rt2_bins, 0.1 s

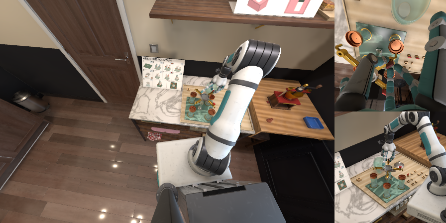R 569 -280 1088, -3 6 -100, -88 -48 0, 19, tips 0 -18 147, 110 -36 131, 10 14 146, -10 14 146, -112 -36 130. Base. Camera 9 177 1792, 50 -6 -86, -13 -99 0

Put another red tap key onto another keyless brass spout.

0 128 128 128 128 128 128 225 128 128 128 129 128 128 128 128 128 128 128 128 128 128 128 128 128 128
